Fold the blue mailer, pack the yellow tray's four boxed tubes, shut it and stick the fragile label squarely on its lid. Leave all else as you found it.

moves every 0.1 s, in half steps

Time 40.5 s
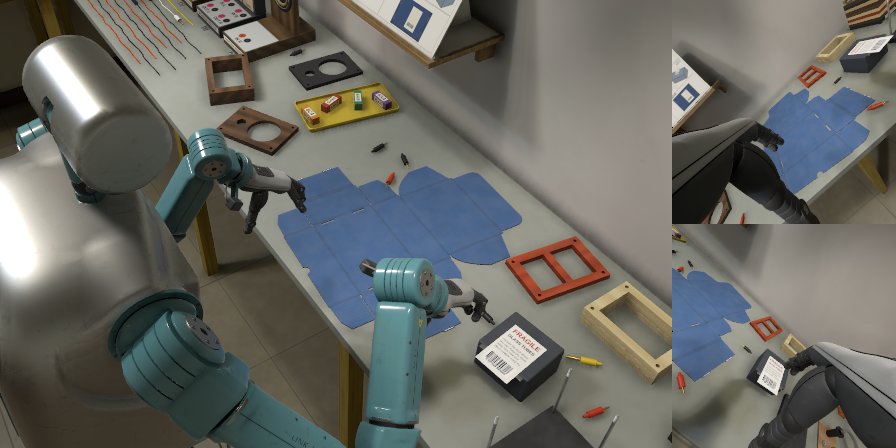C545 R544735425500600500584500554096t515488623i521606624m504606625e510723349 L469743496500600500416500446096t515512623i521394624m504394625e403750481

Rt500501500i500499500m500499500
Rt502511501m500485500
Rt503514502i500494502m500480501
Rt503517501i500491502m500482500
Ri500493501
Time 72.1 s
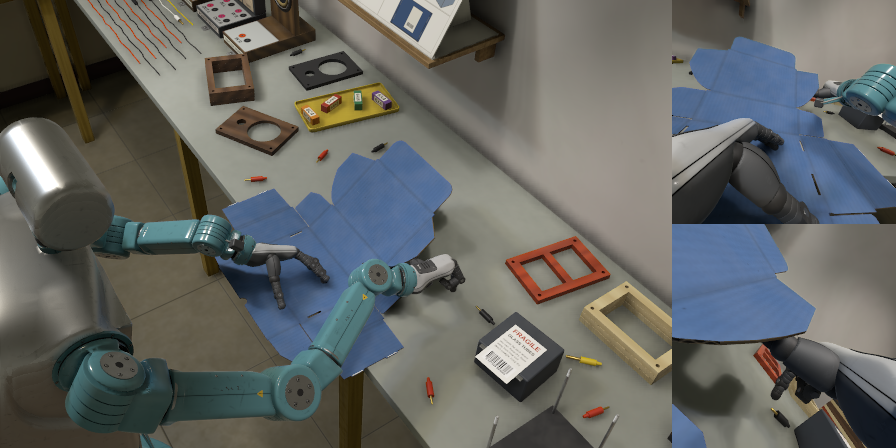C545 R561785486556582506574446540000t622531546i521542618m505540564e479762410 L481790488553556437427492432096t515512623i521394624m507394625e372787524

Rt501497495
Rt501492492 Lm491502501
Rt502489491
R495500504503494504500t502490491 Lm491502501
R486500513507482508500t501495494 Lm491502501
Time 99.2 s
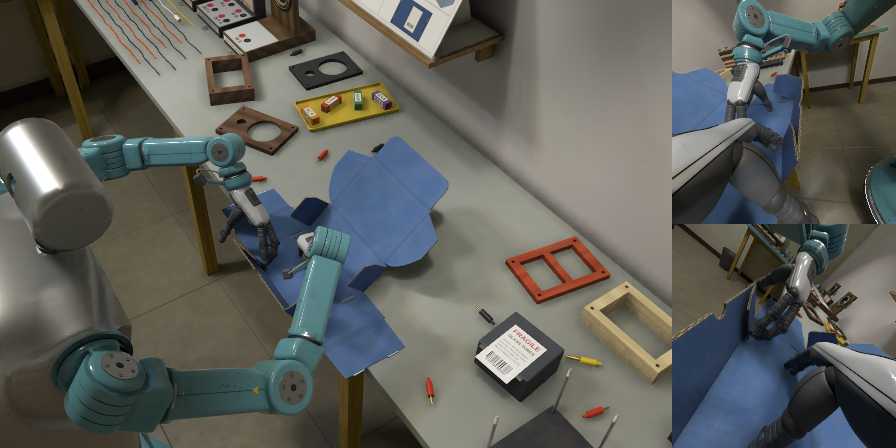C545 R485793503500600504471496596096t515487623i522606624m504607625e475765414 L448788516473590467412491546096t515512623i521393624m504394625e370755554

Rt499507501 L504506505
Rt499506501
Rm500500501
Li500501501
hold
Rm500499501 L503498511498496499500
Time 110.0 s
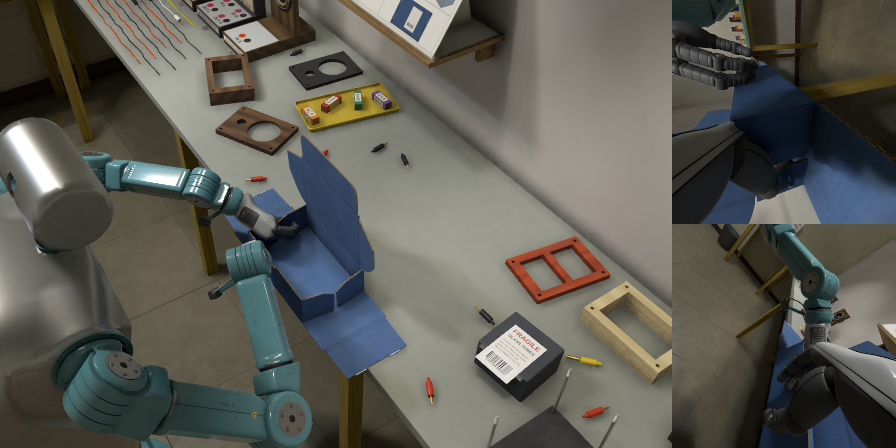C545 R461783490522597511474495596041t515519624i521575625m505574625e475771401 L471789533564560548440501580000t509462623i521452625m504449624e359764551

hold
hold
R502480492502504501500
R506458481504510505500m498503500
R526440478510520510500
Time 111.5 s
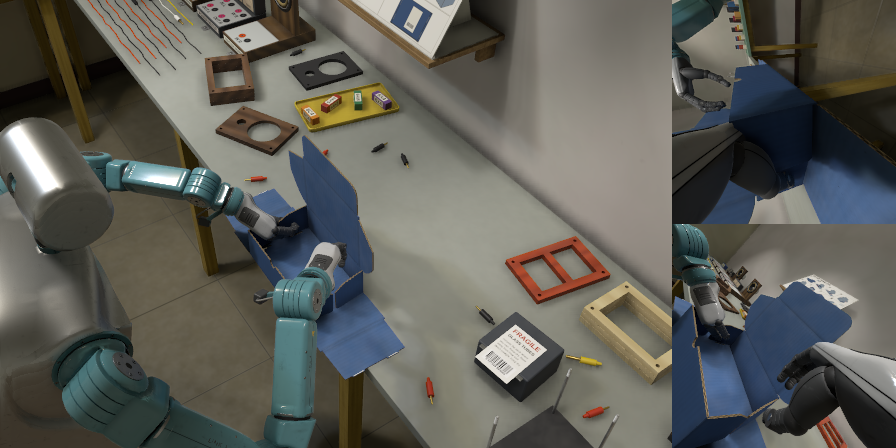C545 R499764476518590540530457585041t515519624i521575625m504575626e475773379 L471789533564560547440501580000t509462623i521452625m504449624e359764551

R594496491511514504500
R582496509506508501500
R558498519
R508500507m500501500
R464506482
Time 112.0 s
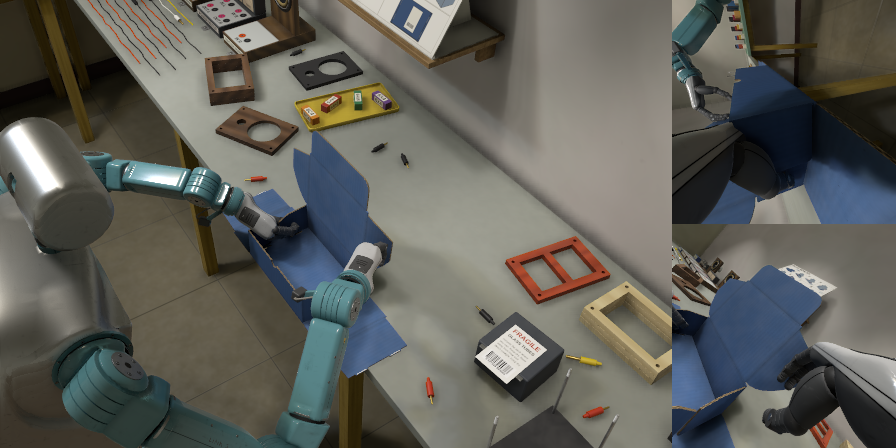C545 R515762477519588543537452580041t515519624i521575625m504574625e476771380 L471789533564561548440501580000t509462623i521452625m504449624e360764551

R446518461504504509500
R455532450511506517500
R477542439514508524500e450532429
R498546430516508529500e446524424
R508548427519510531500
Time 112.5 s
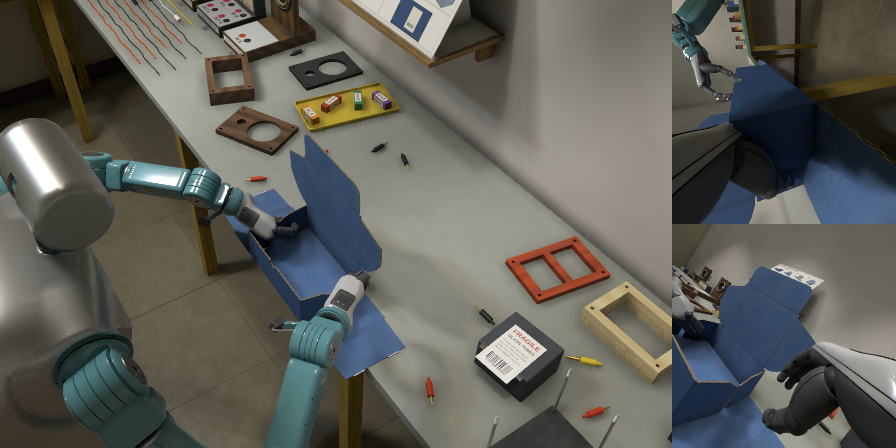C545 R505770463508586551549452573041t515519624i521575625m504575625e465778363 L471789533564560547440501580000t509462623i521452625m504449624e360764551

R509550425519510531500
R509552425519510531500
R509550425518510530500
R509550425518510530500
R509548425518510530500
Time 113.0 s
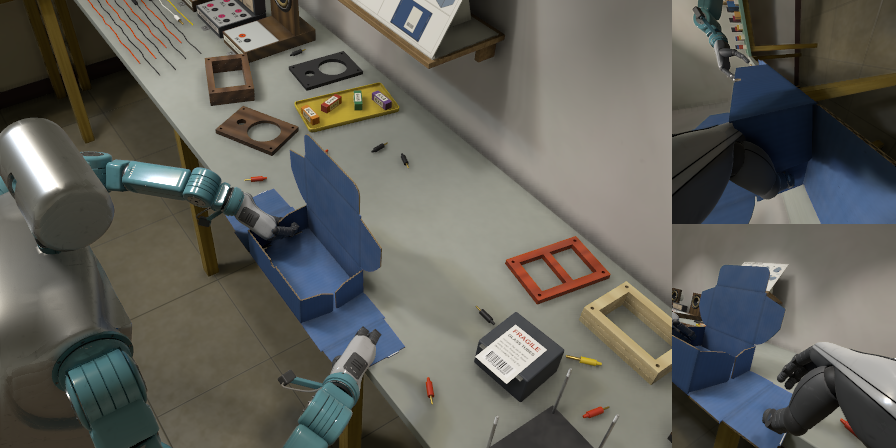C545 R507781445493576565566455560041t515519624i521575625m504575625e450778345 L471789533564560548440501580000t509462623i521452625m504449624e360764551

R508544431517508528500
R506538444515508522500
R504524468508504514500
hold
hold
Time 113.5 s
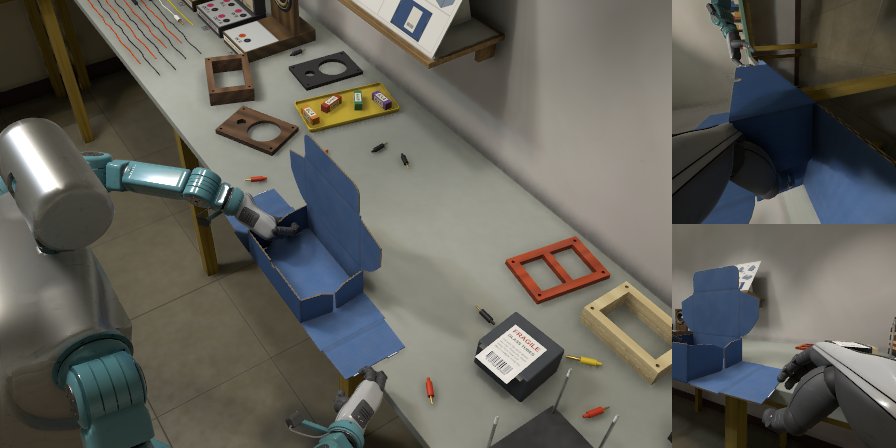C545 R508790431483565574578462551041t515519624i521575625m504575625e441779341 L471789533564560548440501580000t509462623i521452625m504449624e360764551

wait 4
R501500503
hold
hold
hold
R497528501500502500500
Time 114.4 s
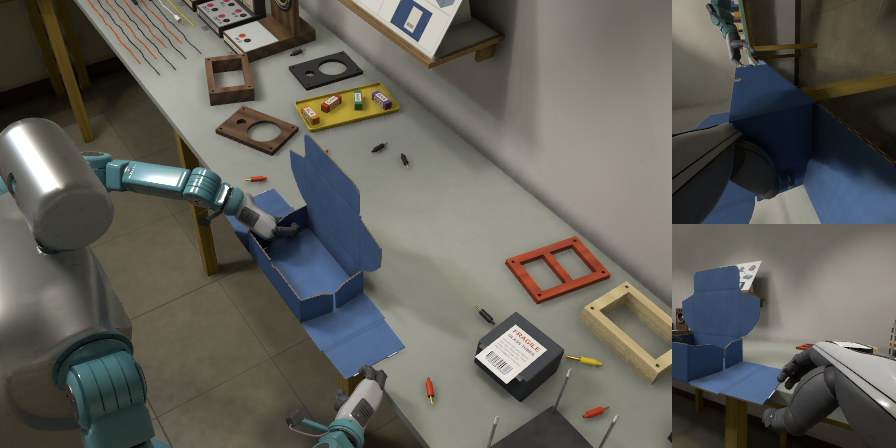C545 R508790431483565574577462551041t515519624i521575625m504575625e441779341 L471789533564560548440501580000t509462623i521452625m504449624e360764551

R492556502
R487574507
R486576513500502500500
R480558528
R477530542
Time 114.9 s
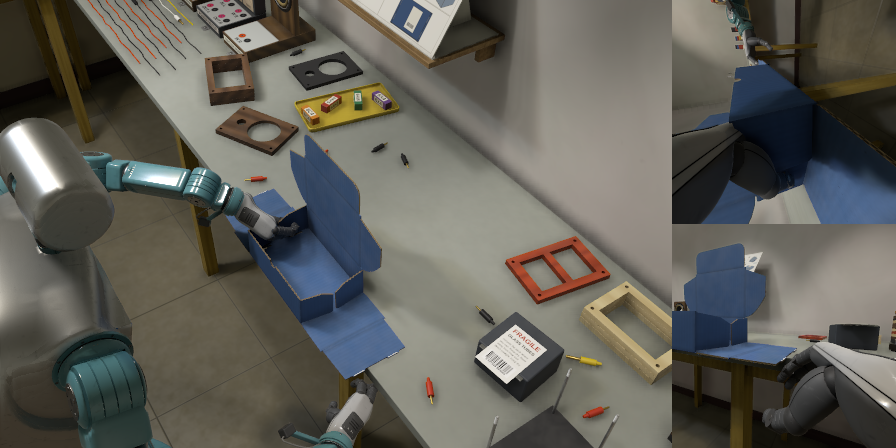C545 R503806435485565574578462549041t515519624i521575625m504575625e435785346 L471789533564560548440501580000t509462623i521452625m504449624e360764551

R484492537498494499500
R496464520497488498500
R504442509497486498500
R506430506497484498500
R508426511495482497500
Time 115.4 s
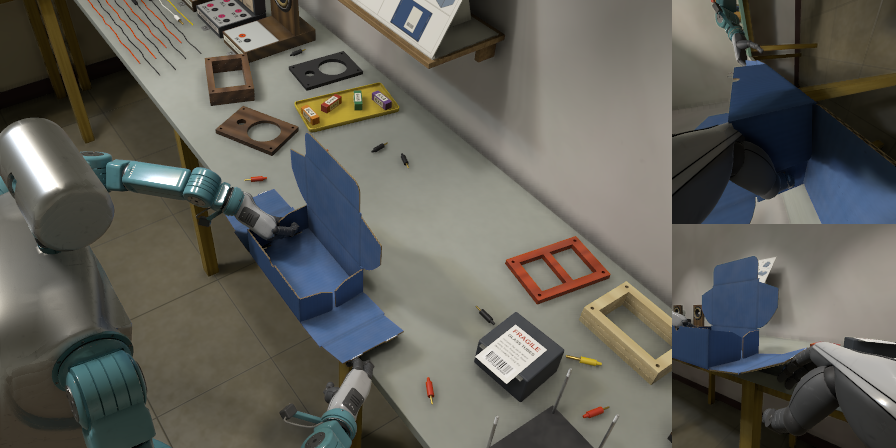C545 R502795439479567571573462557041t515519624i521575625m504575625e442782345 L471789533564560547440501580000t509462623i521452625m504449624e360764551

R507428520494482494500
R506430531493480492500
R505432537491480491500i500501500
R504436543491478491500
R504442550491476488500
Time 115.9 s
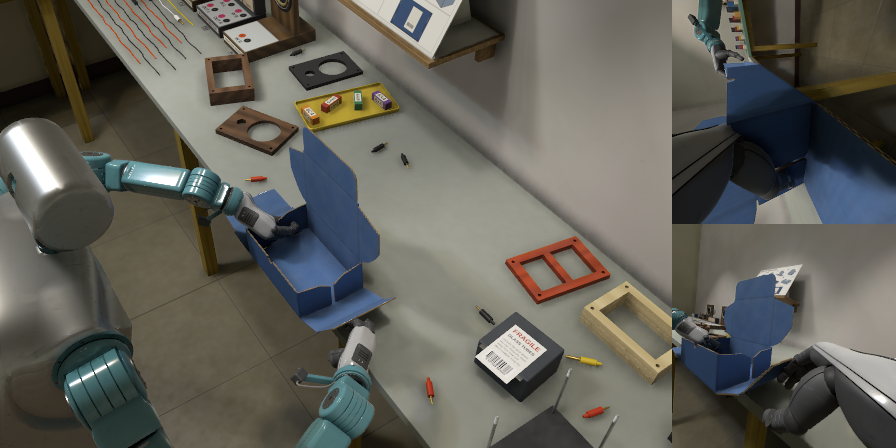C545 R503777447471573562558462572041t515519624i521575625m504575625e459774348 L471789533565560548440501580000t509463623i520452625m504450624e359764551

R506450558492476486500
R504456566490474485500
R501464572491474484500
R496470573493472480500
R488480576494472478500i500502501
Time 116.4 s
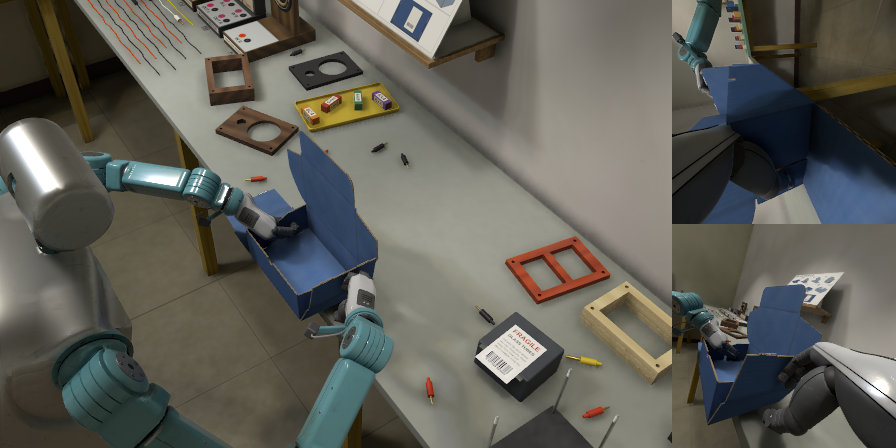C545 R503766465470583547530462587041t515519624i521574625m504575625e475768366 L471789533564560548440501580000t509463623i520452625m504450624e359764551

R483488575494472478500
R485498569495474477500
R487504561497474476500i500502500
R489514549498476474500
R486526545499474472500i501510501
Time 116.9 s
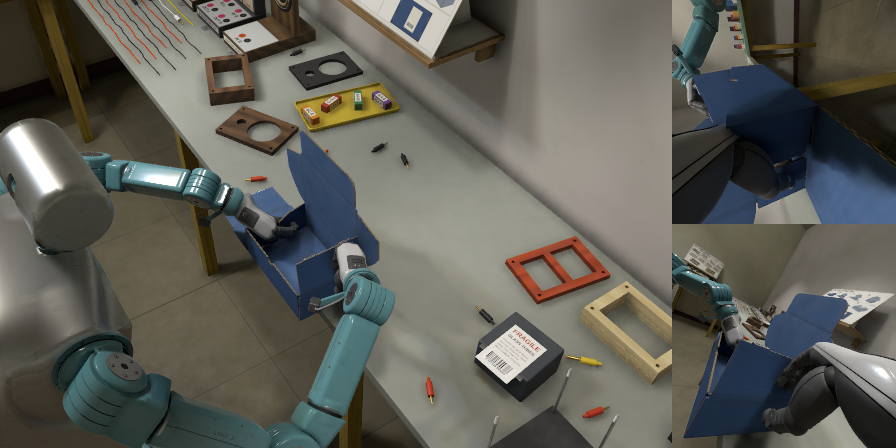C545 R500766479480590538500461592038t515519624i520569625m504574625e481765383 L471789533564560548440500580000t509463623i520452625m504451624e359764551

R489534540499474470500i501512501
R500528530499478470500i501510501 L499524502
R504530523500480470500i501510501
R505532519501480469500
R506532515500480468500
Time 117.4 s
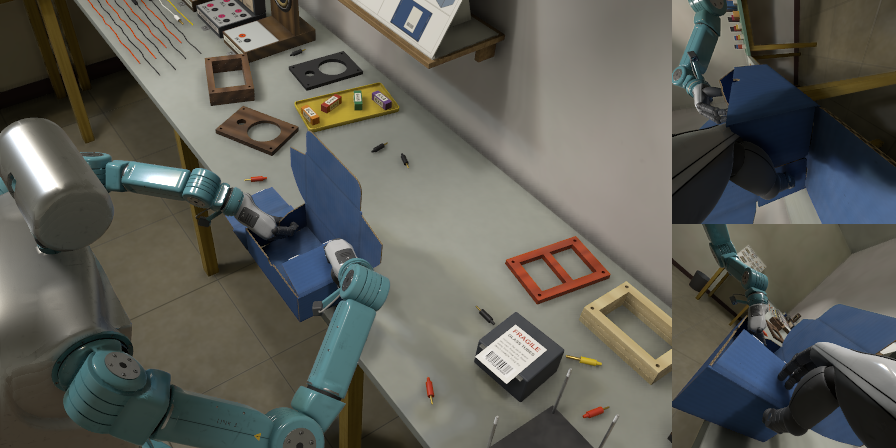C545 R500773486499593536471465589043t515519624i522579626m504575625e481765390 L471789533564560548440501580000t509463623i520452625m504451624e359764551

R508530511500482468500
R509530509498484467500i500501500 L499524502503502499500
R510532508498484467500i499499500
R510530508495486468500i499497500
R509528505496490470500i499496500
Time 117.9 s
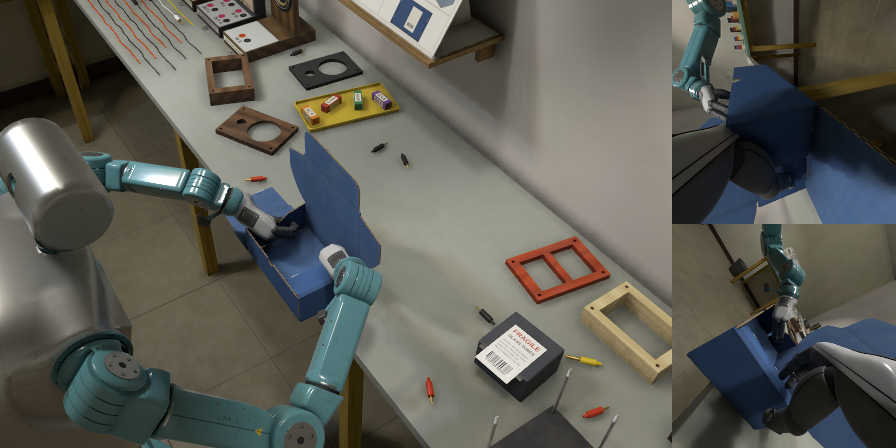C545 R502778488521591536449478583044t515519624i521580626m504576625e481764391 L471789533564559548440500580000t509463623i520452625m504451624e359764551

R506520501496496482500i500496500
R505514498497500494500i500495500
R505508498i500495500
Ri500494500
Ri500497500m500499500
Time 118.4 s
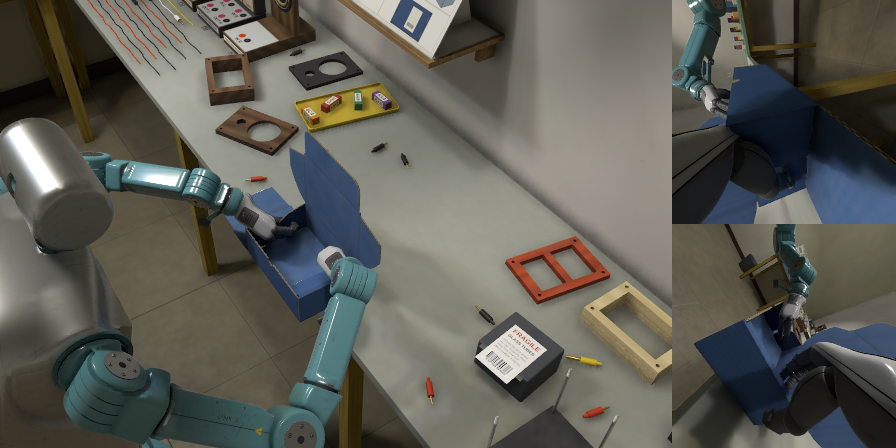C545 R502779488525590536446482583043t515519624i521578626m504575625e481764391 L471789533564559548440500580000t509463623i520452625m504451624e359764551

R505516498498502495500t500504501i500499500m500495500
R506528501499502490500m500495500
R509536500497504489500t500504500m500499500
R512536500497504489500t500505500
R515530497499502490500t500505500
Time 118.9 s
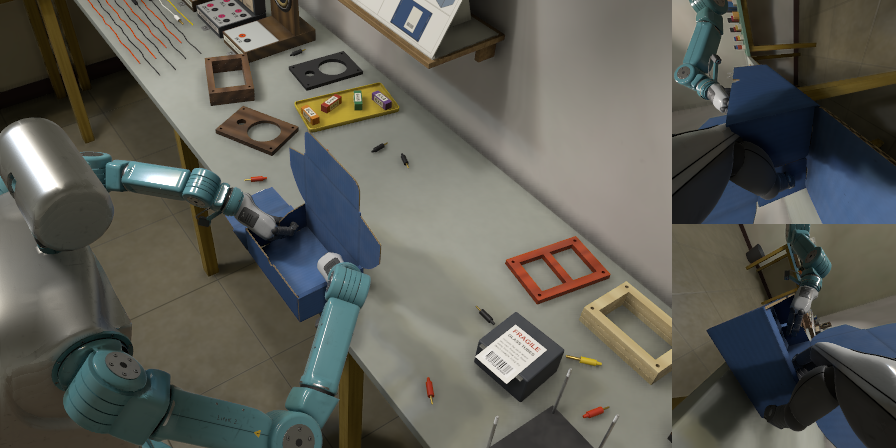C545 R504785489534588535446488583037t515524625i521578626m504574626e480766391 L471789533564559548440500580000t509463623i520452625m504451624e359764551

R516526495499502493500t500504500
R519524495498502495500t500505500
R519522495498502495500t500505500m500499500
R514514496
R507508499498500499500t500504500
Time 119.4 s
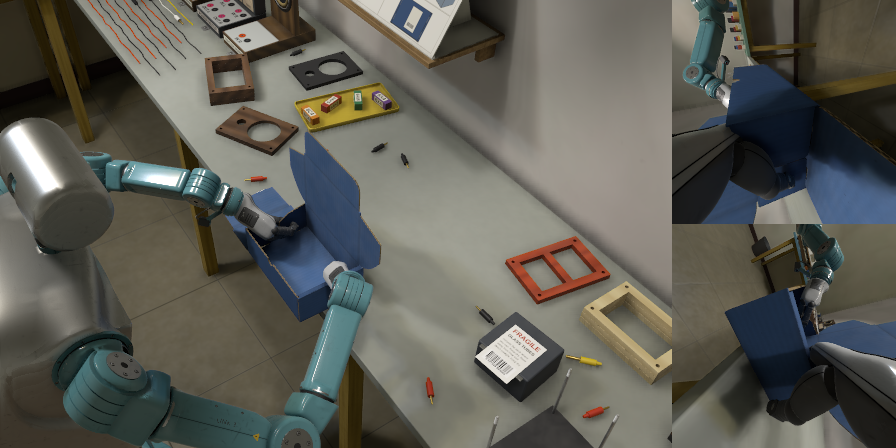C545 R508789487538586534446491584030t516531625i521577626m504576626e479767389 L471789533564559548440500580000t509463623i520452625m504451624e359764551

Rt499504500
R502502501t499504500
Rt500504500
Rt500504500
Rt500504500
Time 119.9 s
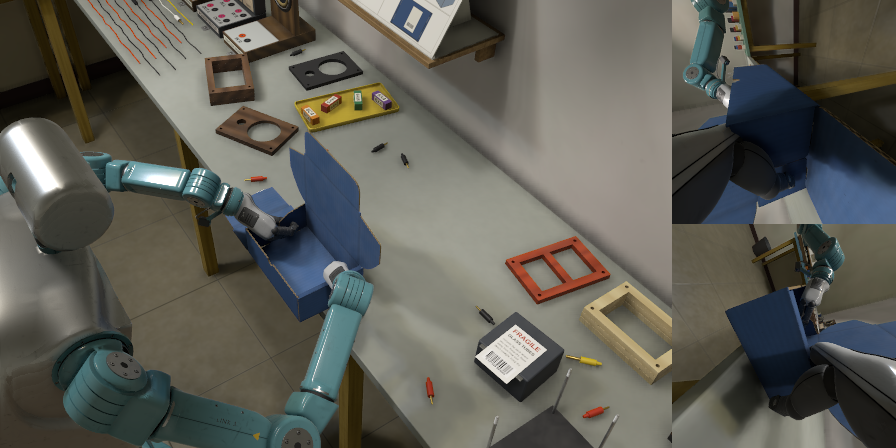C545 R508789487538586534446491584025t515537625i521577626m504576626e480767389 L471789533564559548440500580000t509463623i520452625m504451624e359764551

Rt500504500
Rt500504499
Ri500498499m500498499
Rt501509496i500491498m500495498
Rt502520491i500484497m500490497
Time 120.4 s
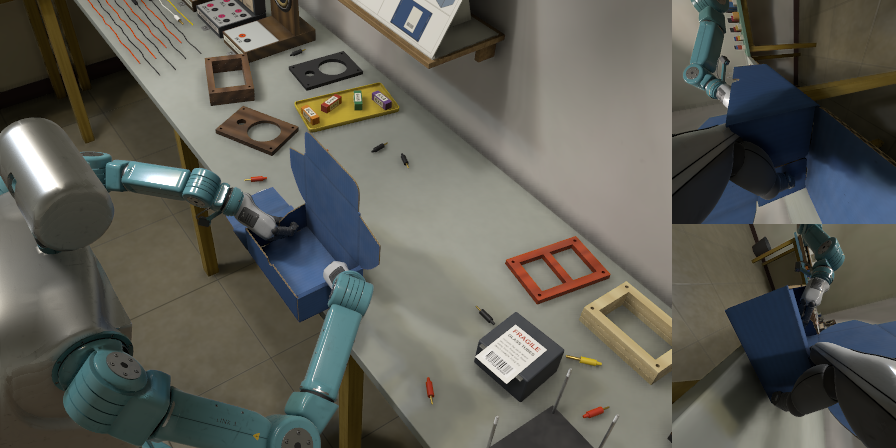C545 R508789487538586533446491584013t516545622i521573625m504573625e480767389 L471789533564559548440500580000t509463623i520452625m504451624e359764551

Rt504528484i499478494m501487496
Rt504525485i499481495
Rt503523487m500492498
hold
Rt503524487m500492498
Rt504525486i500484495m500491497
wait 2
Rt503522488i499485496m501492498 L499522502t506479492i499513494m501505497
R501502503t502517491i499489497m501494498 L501518503t501495499i500503499m500501500
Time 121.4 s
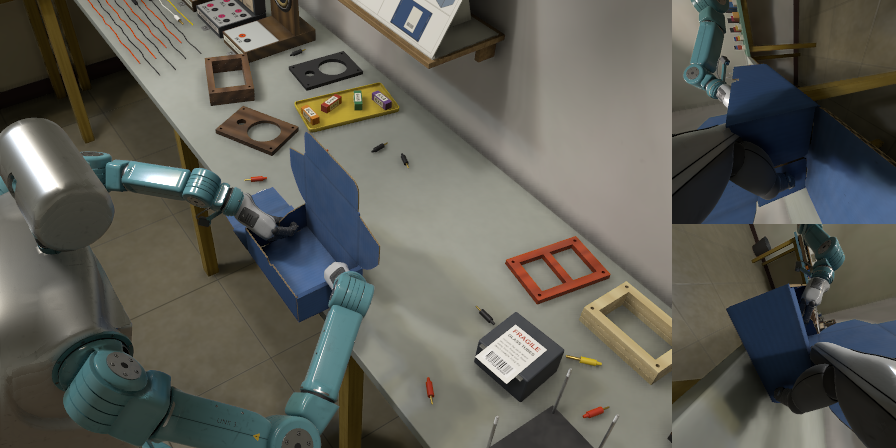C545 R508789487538586533446491584004t516549621i522567624m504568624e480767389 L471789533564559548440500580000t509463623i520452625m504451624e359764551

Rt502514493i499491497m500495498 L501514503t500501500i500499500m500499500
R500502500500502500500t501512495i499493498m500496499 L503510504t500501500i500499500m500499500
Rt501510495i499494498m500497499 L503506504t501501500i500498500m500498500
Rt501509496i500495499 L501498503501500498500t501502500i500498500m500497500
R500504500 L491476500495498504500t502506500i500489500m500491500
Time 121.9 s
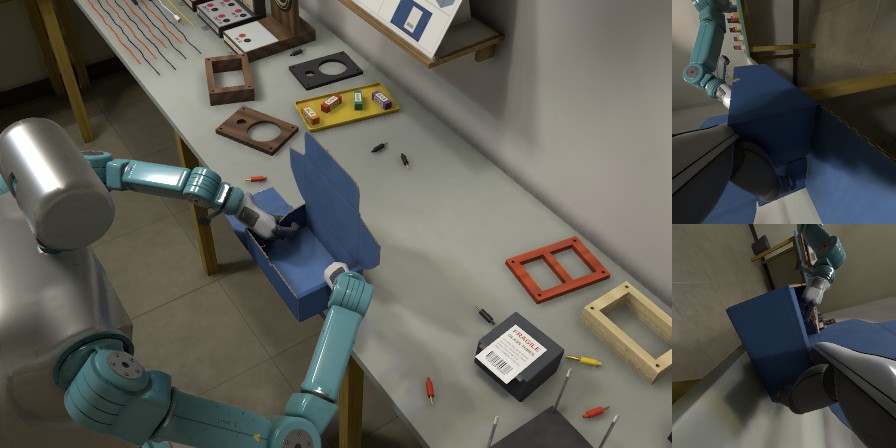C545 R508790487538586533447491584005t515549622i521568624m504569624e479767389 L471788533563561548440500580004t509467624i520448625m504447624e360763552

Rt501508497 L478448499490498513500t504512500i500483501m500486501
R501504498 L467422498484498521500t505515500i500481500m500482501
R501506498 L460414498479496525500t504512500i501485500m500485501
R501510498 L461432504476490523500t502505500
R501514498 L466458511475482520500m500496500
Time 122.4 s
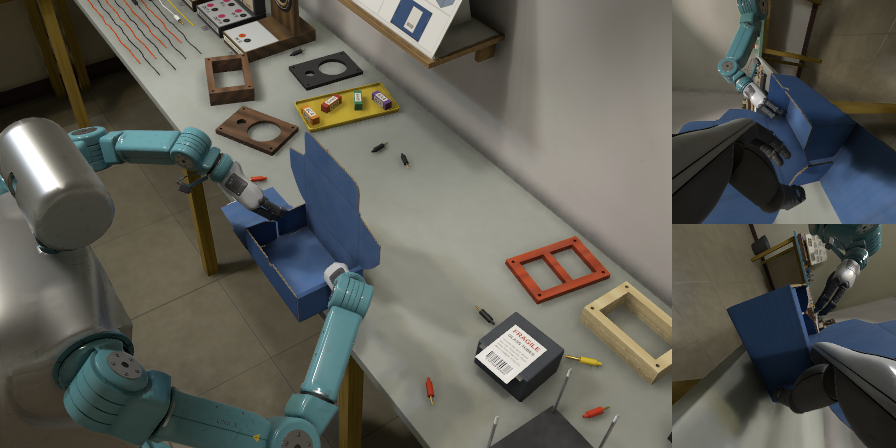C545 R508790487538586534447491584005t515549622i521568624m504569624e479768389 L461771533548578539435502576041t515482624i521426625m504426625e360752557

R501520498 L471482518473478519500
R502524497 L474494522474476518500e488480509
R502528497t503507497 L475498525475476516500
R502532497 L477500526475476516500
R502538497 L477500526475476516500
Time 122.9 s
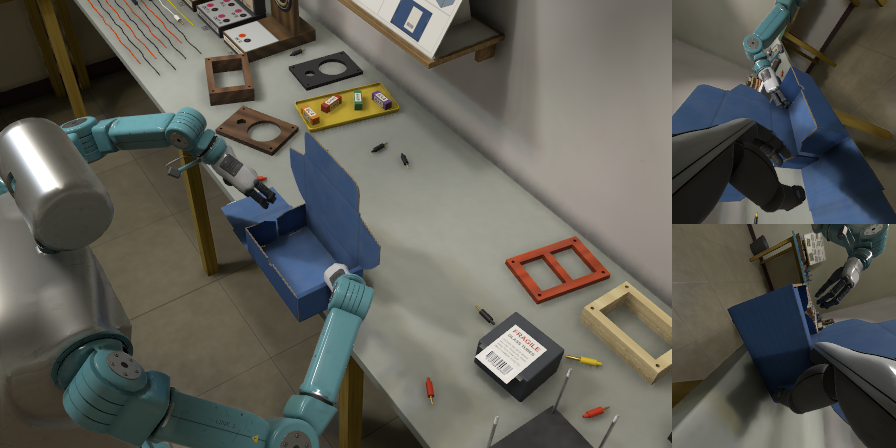C545 R508790487538586534447489584005t515549622i521568624m504569624e479768388 L453770538528592528420506559042t515482624i521425625m504425625e357747559

R502542497 L477500526475476516500
R503542495 L477502526474476513500
Rt502508497m500497500 L477506529474476511500
L476510528473476508500
L476512528473476503500
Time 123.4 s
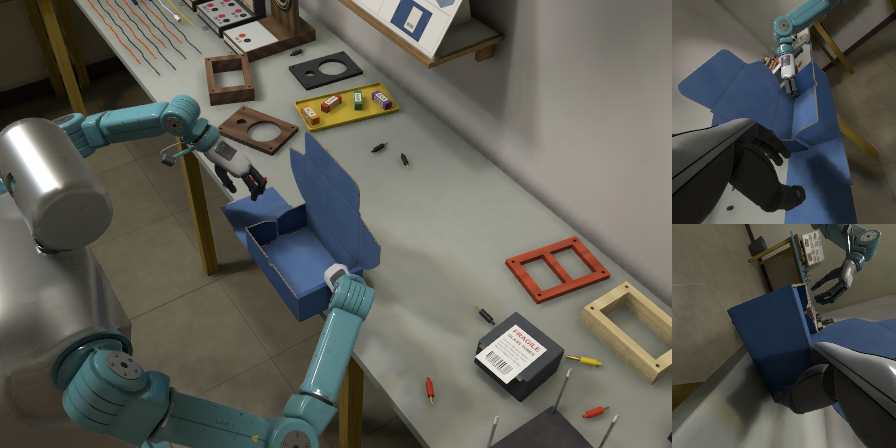C545 R508791487536587534448489584005t514548622i521568624m504569625e479768389 L445771544514599509408510538042t515482624i521425625m504425625e351746560

L475518525471476498500
L476522523470478492500
L476524523471478491500
L476524523472478489500
L476524523472478489500
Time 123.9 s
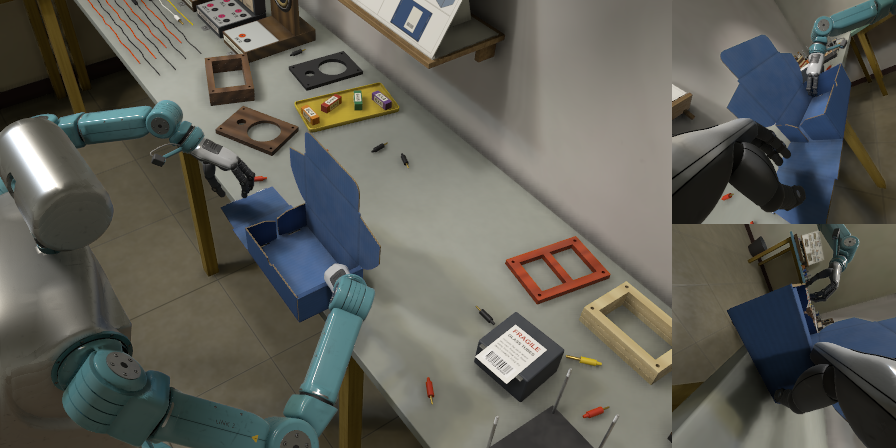C545 R508791487536587534448489585005t514548622i521568624m504569625e479768389 L439775549521597488404523517042t515482624i521425625m504425625e336745559

L476524523473478487500
L474526522471480486500
L474526522470480488500
L476526523472478489500
L477528521472478489500
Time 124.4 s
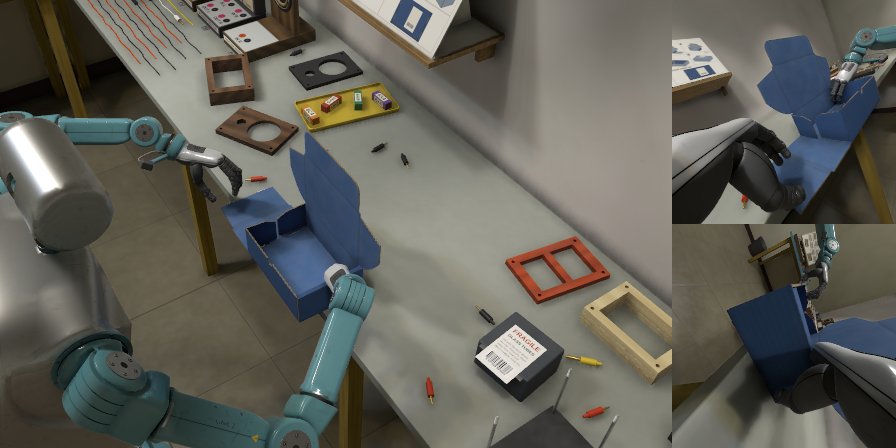C545 R508791487536587534448489585005t514548622i521568624m504569625e479768389 L432781554536588469407535490042t515482624i521425625m504425625e323741556

L475528520472478489500
L475526520472478489500
L475526520472478489500
L475528520470478488500
L476528519472480489500e472550468
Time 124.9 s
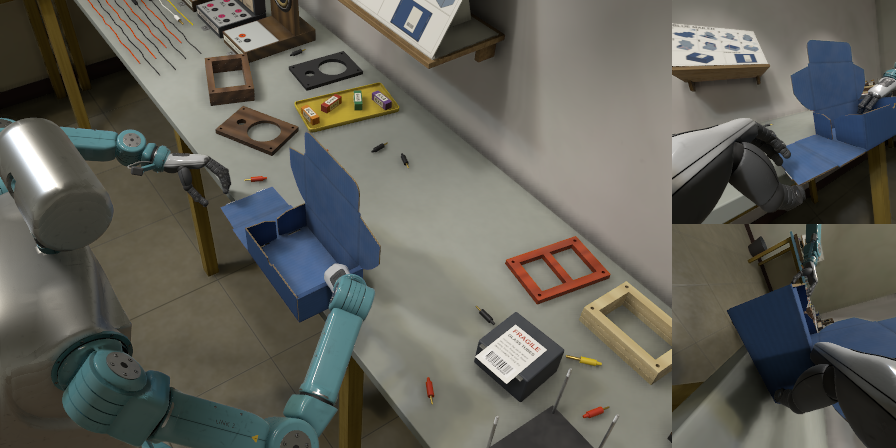C545 R508791487536587534448489585005t514548622i521568624m504569625e479768389 L425788559554572456417538460042t515482624i521425625m504425625e315742552

L479524518475482491500e475560463
L487516511485488494500e484538475
hold
hold
hold
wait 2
